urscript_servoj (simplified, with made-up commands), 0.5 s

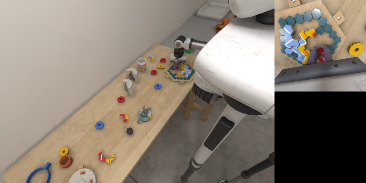R joints 97 83 -94 111 82 -88 -113, 591 -301 888, 0 -1 -100, 78 62 0, 21. Torso joints 690. Base. Camera 107 476 1662, 52 -40 -75, -68 -72 -9
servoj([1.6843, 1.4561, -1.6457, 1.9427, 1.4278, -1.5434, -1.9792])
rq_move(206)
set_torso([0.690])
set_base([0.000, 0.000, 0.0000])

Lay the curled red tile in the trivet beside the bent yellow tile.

rq_move(174)
